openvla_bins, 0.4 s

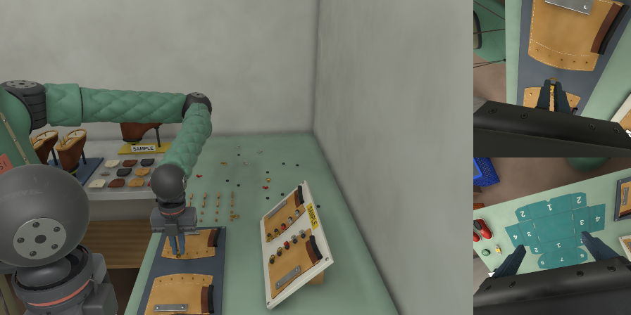R -166 237 412, 4 90 43, 1 -43 90, 110. L -155 245 988, 5 90 44, 100 -3 -4, 9. Base. Camera 707, -4 -90 -43

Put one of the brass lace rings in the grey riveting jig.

128 128 128 128 128 128 255 117 144 103 127 127 126 1 128 128 128
